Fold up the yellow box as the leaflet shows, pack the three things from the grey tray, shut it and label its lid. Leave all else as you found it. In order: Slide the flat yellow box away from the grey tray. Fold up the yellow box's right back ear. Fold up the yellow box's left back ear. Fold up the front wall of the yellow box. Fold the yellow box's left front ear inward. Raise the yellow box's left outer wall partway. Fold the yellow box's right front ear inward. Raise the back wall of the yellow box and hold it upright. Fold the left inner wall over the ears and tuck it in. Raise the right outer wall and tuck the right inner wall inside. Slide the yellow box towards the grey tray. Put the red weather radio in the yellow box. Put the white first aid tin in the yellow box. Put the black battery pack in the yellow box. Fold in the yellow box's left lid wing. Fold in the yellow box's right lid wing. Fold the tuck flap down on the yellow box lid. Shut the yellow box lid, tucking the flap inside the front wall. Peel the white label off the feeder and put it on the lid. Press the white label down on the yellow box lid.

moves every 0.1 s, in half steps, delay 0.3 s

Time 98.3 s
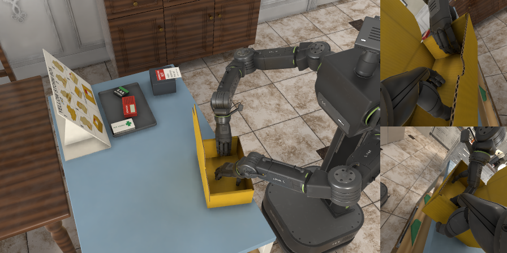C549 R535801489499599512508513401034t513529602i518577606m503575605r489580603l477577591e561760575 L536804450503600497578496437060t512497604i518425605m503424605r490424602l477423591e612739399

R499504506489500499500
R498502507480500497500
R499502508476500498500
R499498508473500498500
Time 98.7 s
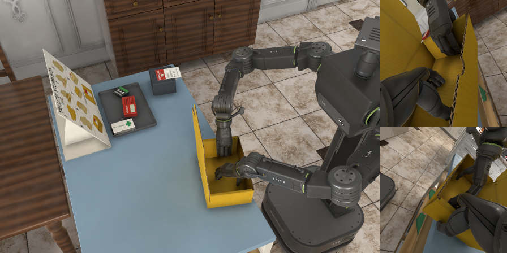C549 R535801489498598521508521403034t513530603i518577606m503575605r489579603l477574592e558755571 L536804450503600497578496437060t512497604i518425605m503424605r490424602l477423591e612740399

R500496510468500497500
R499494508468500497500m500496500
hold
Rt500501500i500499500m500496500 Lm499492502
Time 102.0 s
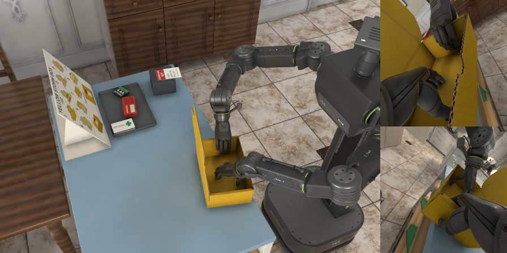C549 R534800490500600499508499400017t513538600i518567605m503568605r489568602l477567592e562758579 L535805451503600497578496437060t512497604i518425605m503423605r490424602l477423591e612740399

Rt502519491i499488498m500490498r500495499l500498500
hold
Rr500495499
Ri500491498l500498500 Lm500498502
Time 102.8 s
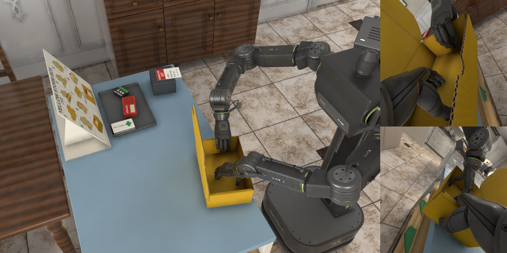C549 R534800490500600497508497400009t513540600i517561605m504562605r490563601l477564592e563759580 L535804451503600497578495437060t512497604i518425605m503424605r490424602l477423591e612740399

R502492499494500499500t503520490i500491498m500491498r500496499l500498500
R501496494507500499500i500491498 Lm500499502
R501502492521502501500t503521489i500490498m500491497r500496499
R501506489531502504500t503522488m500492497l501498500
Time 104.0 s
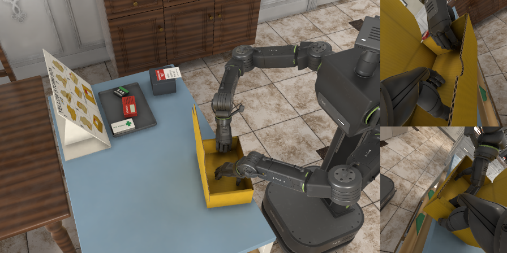C549 R535800490497597522507522403005t513539603i518556604m503557603r489558602l477560592e558754571 L536804451503600497578495437060t512497604i518425605m503424605r490424602l477423591e612740399

R500512503473500498500 Lm502499502
R500510503469500499500r501497499l500501500
R500506503468500497500r501498499
Ri499493498
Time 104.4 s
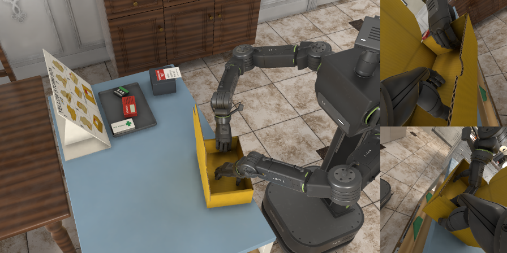C549 R534800490498599513508513401004t513539603i518556604m503557604r489558602l477558592e559755574 L535804451503600497578495437060t512497604i518425605m503424605r490424602l477423591e612740399

Rt504525485i499492498m501493498r500495499l500499500 Lm501499502
Rr500495499
hold
Rr500496499
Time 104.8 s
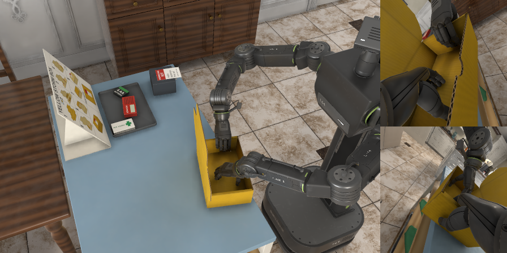C549 R534800490500600497509497400004t513541602i517557604m503558604r490559602l477560592e563758580 L535804451503600497578495437060t512497604i518425605m503424605r490424602l477423591e612740399

hold
Rm500492497
hold
R500512497497502500500
R502518499494502499500
R500526500497502500500 Lm501499501
R500532500503502500500t503524486
R500540500507502499500t504525485m500493498r500497499
R500546500509502498500
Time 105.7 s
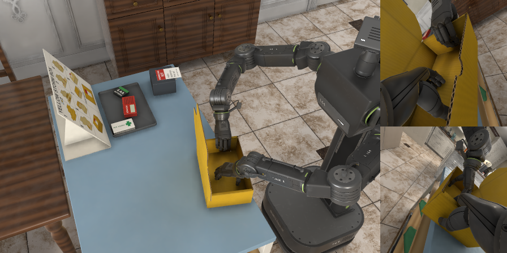C549 R534800490500600496509496400004t513541602i517557604m504557604r489558602l477559592e563758581 L535804451503600497578495437060t512497604i518425605m503424605r490424602l477423591e612740399

R500546500r500496499 Lm502501501
Rl500499500 Lm502502502
R500538500505502496500
Lm502503502
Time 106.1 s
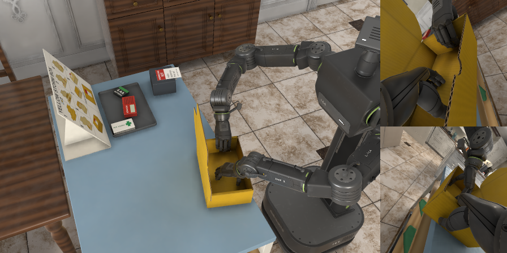C549 R534801490498600497509497400004t513541602i517557604m504557604r489558602l477559592e563759580 L536804450503600497578495437061t512497604i518425605m503422605r490424602l477423591e612740399

hold
Lm502503501
hold
Lm502504501
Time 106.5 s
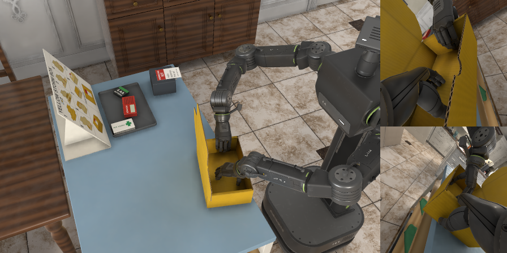C549 R534802490498600498509499400004t513541602i517557604m504557604r489558602l476559592e563759580 L536804450503600497578496438061t512497604i518425605m503423605r490424602l477423591e612740399

R500534500 L502504499t500496500i500504500m501505500r500504500l500504501
R500526500 L502472499t500491500i500510500m501510500r500510500l500509501
R500520500 L500436497t500489500i500511500m500512500r500512500l500510500
R501512502 L498404497t500496500i500505500m500505500r500505500l500504499
R501504502 L502392499t500496500i500503500m500505500r500504500l499501499
R501496502 L502390499t501500500m500501500l500501500e508444497
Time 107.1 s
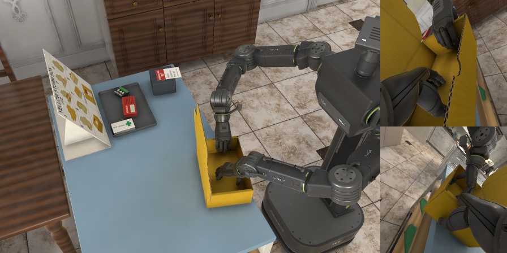C549 R534802490498600498509499400004t513541602i517557604m504557604r489558602l476559592e563759580 L536804451504600496578494437053t512493605i518429605m504427605r490428602l477428593e612739399

R503492500 L504392489t501490498i500506499m500503499
L508400458500498500500t500498500i500501500m500501500l500501500
R496494508500498500500 L521412426500492500500t500491499i500505500m500504500
R473496531500488500500 L537428403500480503500t499503501i500498501m500501501
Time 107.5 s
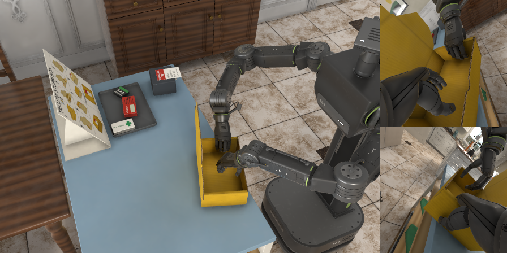C549 R534802490499600499509499400004t514542602i517558604m504558604r489558602l477559592e563758580 L536787450505600496578494437039t513487605i518436605m504435605r490435602l477433592e613731398

R449498555500478500500t502522486i500489497r501497499l500501500 L552446394501468504500i500498500e580476443
R433500570500472500500 L560460398501460507500m500499500e590478443
R428500576500468500500t502523486i500486496m500490497r501496499l500498500 L565472404501456507500t500502500e598480447
R428500576500468500500e487482480 L567480413501454507500e599490454
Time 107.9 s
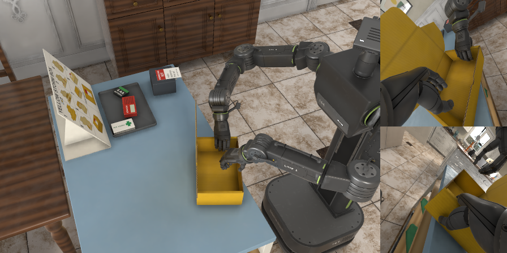C549 R533801491500600500511500401003t515543602i517560605m503558605r489557602l477559592e563758580 L538771440505600496580494441030t513481604i518439605m503438605r490436602l477434592e620725392

R428500576501468502500e479470473 L569484419502452506500
R428500576501468502500e475460464 L568486422502452506500
R434498569501470502500l500501500e473460455 L567488423502452506500
R455496547e480470465 L565490424501452507500
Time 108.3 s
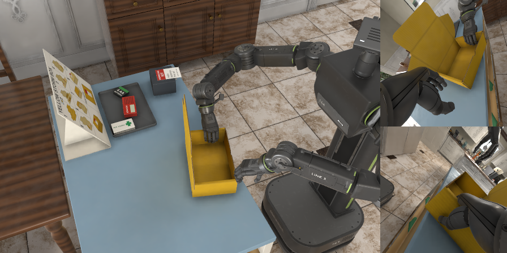C549 R521801504500600499528499404003t515543602i517560605m503558605r490556602l477558592e562757580 L548765424501600497592498462036t512485605i518436605m503437605r490436602l477434592e637721383

L565490427501452507500
L566492429501452507500
L567492430501452504500
L566492429501452504500
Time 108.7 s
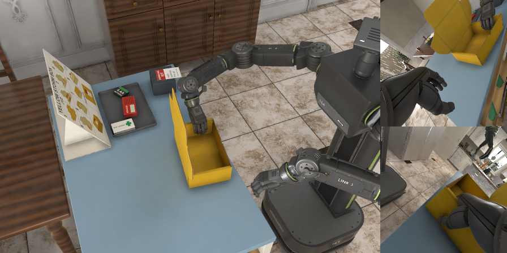C549 R509801515500600499544499410003t515543602i516560605m503557605r490555602l477558592e558751574 L559763410497600498599503489036t512485605i518436605m503437605r490436602l477434592e653722378

R501500502 L566492429499452506500
Rt500523486m501491497r500498500l500499500 L565492430501452507500
L559494436501456507500
L540496457501470504500
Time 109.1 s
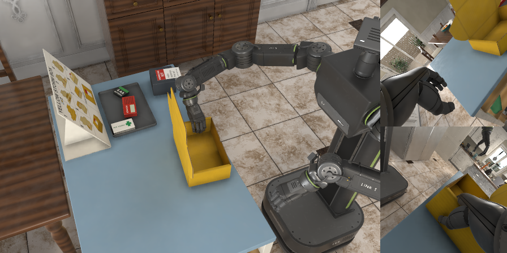C549 R508801516500600499545500411003t515543602i516560605m503557605r490555602l477558592e558750574 L571761398494600498598507517036t512485605i518436605m503437605r490436602l477434592e667726376

Rt500523485i501486496r499500500l500501500
hold
hold
hold
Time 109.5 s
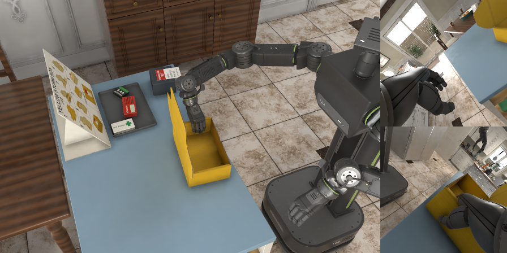C549 R508801516500600500545500411003t515543602i516560605m503557605r490555602l477557592e558750573 L580760387490599496590511542036t512485605i518436605m503437605r490436602l477434592e678730376

hold
hold
hold
R504498502t499522486r501500500l500499500 L503500500
hold
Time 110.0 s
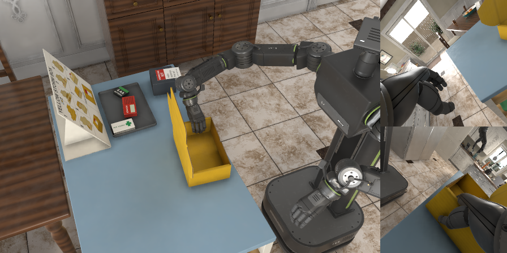C549 R508801516500600500545500411003t515543602i517560605m503558605r489556602l477558592e558750574 L581760387490599496590510543036t512485605i518436605m503437605r490436602l477434592e678730376

hold
Rr500498499 L504498502
R504500502500498500500
hold
Rt499520488i500487497l500501500
R503498500t499510495i500494499m500496499r500499500
R502498499t500499500i500501500m500501500r500501500l500501500
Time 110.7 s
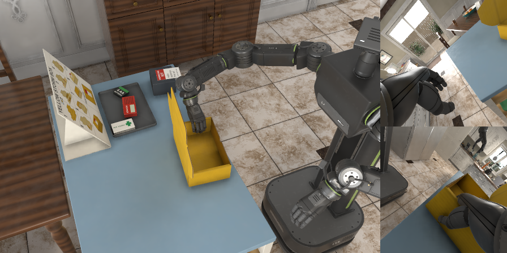C549 R508801516500600500545500411003t515543602i517560605m503558605r490556602l476557592e558750574 L581760387490599496590510543036t512485605i518436605m503437605r490436602l477434592e678730376

R502496496t500499500e498492494
R502496496t500499500i500502500m500502500r500502500l500502500e499488496
R502494496t499499500i500502500m500502500r500503500l500503500e495484494
R503496498t499497500i500504500m500504500r500505500l500504500e496488495
R503496498t498480501i500510500m500509500r500510500l500508500e496490495
